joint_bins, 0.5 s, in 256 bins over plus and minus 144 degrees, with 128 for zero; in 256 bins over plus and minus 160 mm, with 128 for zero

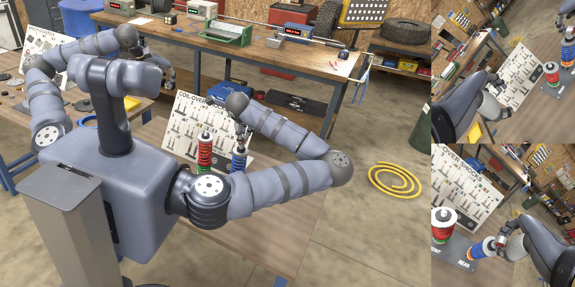R joints 95 52 -75 130 66 -97 79, 470 -179 1076, 4 -1 -100, 99 -10 4, 21, tips 14 27 124, 24 63 126, 6 64 125, -10 43 56, -22 42 51. L joints 115 52 -83 109 96 -77 31, 500 161 1181, 0 0 -100, -86 50 0, 46, tips 15 -16 124, 24 -77 125, 6 -77 125, -10 -40 66, -22 -39 59. Torso joints 670. Base. Camera -372 -400 1687, 75 29 -60, 39 -92 5

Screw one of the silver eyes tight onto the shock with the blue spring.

128 128 128 128 128 128 128 134 129 118 128 128 141 127 128 140 128 128 126 132 128 127 132 128 128 128 128 128 128 128 120 128 128 128 128 128 128 128 128 128 128 128 128 128 128 128 128 128 128 128
